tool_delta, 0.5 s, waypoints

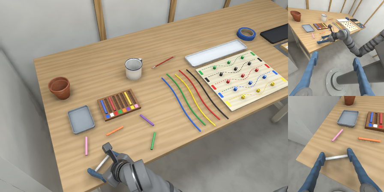R -146 772 267, -57 71 41, 58 0 81, 79. L -171 537 -53, 46 54 70, 89 -22 -41, 124. Camera 795, 2 80 61, 100 -3 0

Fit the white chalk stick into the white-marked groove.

R567553490523501478496
